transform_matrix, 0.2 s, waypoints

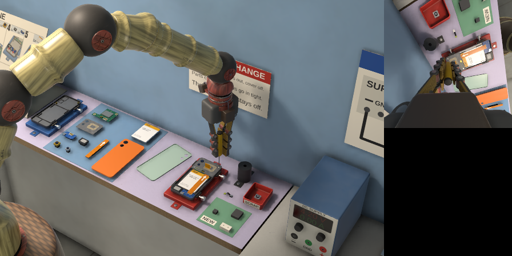R 686 -189 102, 2 0 -100, -96 28 -2, 15. Camera -438 -1000 1280, 61 49 -62, 63 -78 0
matrix: -0.283 -0.959 0.017 0.686 -0.959 0.283 -0.002 -0.189 -0.003 -0.017 -1.000 0.102; gripper: 0.015

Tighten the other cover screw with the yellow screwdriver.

matrix: -0.615 -0.788 0.019 0.686 -0.789 0.615 0.000 -0.189 -0.011 -0.015 -1.000 0.100; gripper: 0.000
